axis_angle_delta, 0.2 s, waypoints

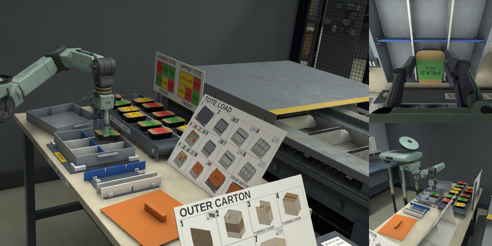R 573 -194 915, 0 0 -100, -1 100 0, 58. Base. Camera -78 -1677 1549, 54 77 -34, 84 -54 9

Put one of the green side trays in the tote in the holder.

position: 0.1 -0.1 -2.2; rotation: -0.49 -0.87 -0.07 0.1; gripper: 5.3
base: 0.0 0.0 0.0
